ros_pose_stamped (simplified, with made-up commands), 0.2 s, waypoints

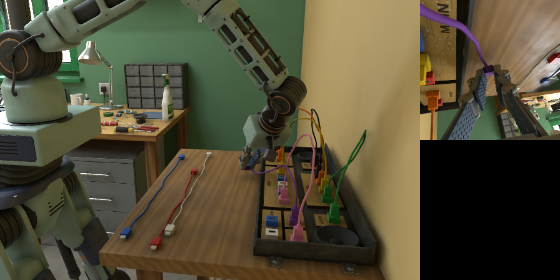R 513 193 45, -32 56 -76, -89 -45 4, 15. Base. Camera 567 -712 384, -17 94 -29, 98 17 -1
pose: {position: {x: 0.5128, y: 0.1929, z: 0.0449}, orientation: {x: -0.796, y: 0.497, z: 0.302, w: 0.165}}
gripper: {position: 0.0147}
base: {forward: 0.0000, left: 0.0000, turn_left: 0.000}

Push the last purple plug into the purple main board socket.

pose: {position: {x: 0.5131, y: 0.1859, z: 0.0749}, orientation: {x: -0.804, y: 0.540, z: 0.233, w: 0.084}}
gripper: {position: 0.0000}
base: {forward: -0.0001, left: 0.0001, turn_left: 0.000}
